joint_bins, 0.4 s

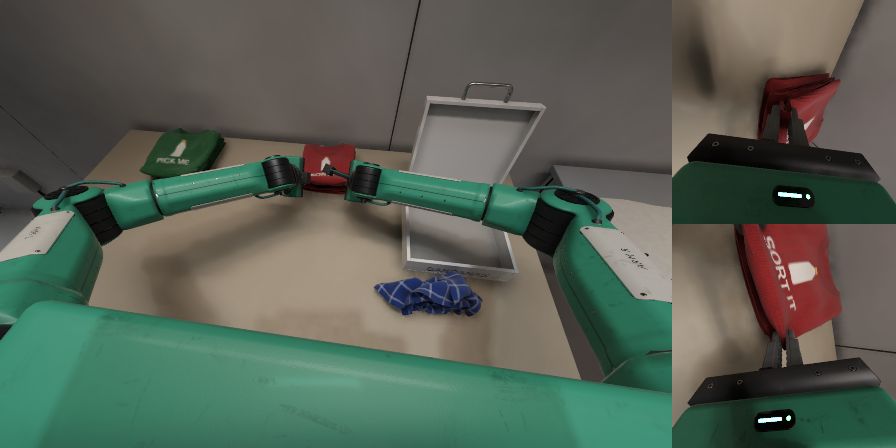R joints 68 16 -95 84 -152 54 -3, 707 49 870, 66 25 -71, 74 -6 67, 7. L joints 58 42 -81 97 -153 55 160, 702 194 869, 68 -10 -73, 74 3 68, 12. Torso joints 692. Base. Head 8 55. Camera 128 11 1472, 56 8 -82, 14 -99 0

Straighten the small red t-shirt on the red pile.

128 128 128 128 128 128 128 61 128 128 128 128 128 128 128 60 128 128 128 128 128 128
